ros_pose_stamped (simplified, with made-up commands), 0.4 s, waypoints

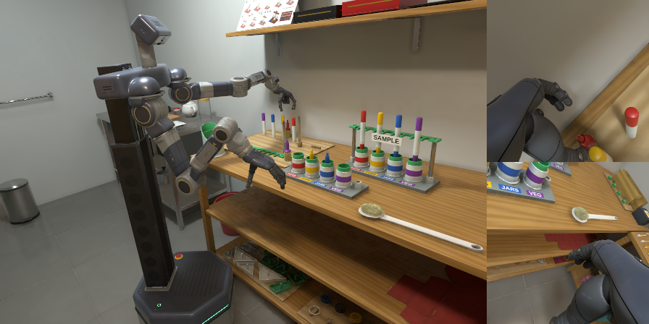R 481 -320 131, 0 0 -100, 100 0 0, 96, tips 15 -12 123, 21 106 124, 4 106 125, -13 107 122, -28 104 102. L 615 593 196, 7 -20 -98, -91 -41 1, 64, tips 15 -7 124, 23 -86 125, 6 -87 125, -10 -40 66, -21 -39 59. Base. Camera 520 -1315 602, -10 93 -36, 99 7 -9
right_pose: {position: {x: 0.4812, y: -0.3196, z: 0.1310}, orientation: {x: -0.707, y: -0.707, z: 0.000, w: 0.001}}
right_gripper: {position: 0.0960}
right_thumb: {thumb_x: 0.0149, thumb_y: -0.0120, thumb_z: 0.1231}
right_index: {index_x: 0.0211, index_y: 0.1056, index_z: 0.1242}
right_middle: {middle_x: 0.0039, middle_y: 0.1063, middle_z: 0.1253}
right_ring: {ring_x: -0.0126, ring_y: 0.1067, ring_z: 0.1216}
right_little: {little_x: -0.0282, little_y: 0.1044, little_z: 0.1022}
left_pose: {position: {x: 0.6147, y: 0.5929, z: 0.1958}, orientation: {x: 0.834, y: -0.541, z: 0.085, w: 0.063}}
left_gripper: {position: 0.0640}
left_thumb: {thumb_x: 0.0148, thumb_y: -0.0074, thumb_z: 0.1242}
left_index: {index_x: 0.0233, index_y: -0.0861, index_z: 0.1252}
left_middle: {middle_x: 0.0059, middle_y: -0.0867, middle_z: 0.1251}
left_ring: {ring_x: -0.0098, ring_y: -0.0399, ring_z: 0.0659}
left_little: {little_x: -0.0211, little_y: -0.0387, little_z: 0.0591}
base: {forward: 0.0000, left: 0.0000, turn_left: 0.000}

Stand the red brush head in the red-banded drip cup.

right_pose: {position: {x: 0.4813, y: -0.3198, z: 0.1308}, orientation: {x: -0.707, y: -0.707, z: 0.000, w: 0.001}}
left_pose: {position: {x: 0.6152, y: 0.6059, z: 0.1519}, orientation: {x: 0.836, y: -0.538, z: 0.089, w: 0.062}}
left_gripper: {position: 0.0643}
left_thumb: {thumb_x: 0.0149, thumb_y: -0.0075, thumb_z: 0.1242}
left_middle: {middle_x: 0.0059, middle_y: -0.0872, middle_z: 0.1248}
left_ring: {ring_x: -0.0099, ring_y: -0.0399, ring_z: 0.0655}
left_little: {little_x: -0.0207, little_y: -0.0387, little_z: 0.0591}
